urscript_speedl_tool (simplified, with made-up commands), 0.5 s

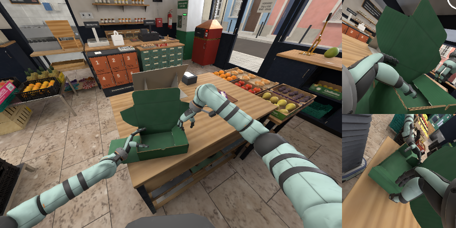R 86 448 391, 17 98 3, -97 17 -17, 31, tips 13 18 105, 18 61 105, 4 61 105. L -128 483 352, 95 10 30, 27 20 -94, 81, tips 16 10 103, 18 -89 104, 4 -89 105. Base. Camera 1417, 0 67 74, 100 0 0

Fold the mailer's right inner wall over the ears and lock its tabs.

right: speedl(in_tool([-0.001, 0.039, 0.016, -0.42, 0.00, 0.00]), a=5)
right: rq_move(116)
right: set_thumb([0.000, -0.015, -0.001])
right: set_index([0.000, 0.012, 0.000])
right: set_middle([0.000, 0.012, 0.000])
left: speedl(in_tool([0.000, 0.000, 0.000, 0.00, 0.00, 0.00]), a=5)
left: rq_move(0)
left: set_thumb([0.000, 0.000, 0.000])
left: set_index([0.000, 0.000, 0.000])
left: set_middle([0.000, 0.000, 0.000])
set_base([0.000, 0.000, 0.000])
